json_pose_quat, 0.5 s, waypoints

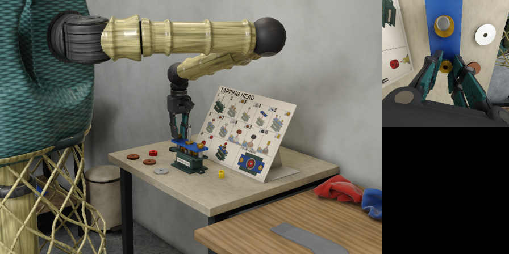R 552 -98 121, 0 0 -100, -89 45 0, 22. Base. Camera -811 -1478 708, 69 67 -28, 70 -72 1
{"arm": {"position": [0.552, -0.098, 0.121], "rotation": [0.002, 0.525, -0.851, 0.002], "gripper": 0.022}, "base": [0.000, 0.000, 0.000]}

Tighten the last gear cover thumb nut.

{"arm": {"position": [0.553, -0.097, 0.121], "rotation": [-0.001, 0.051, -0.999, 0.004], "gripper": 0.000}}
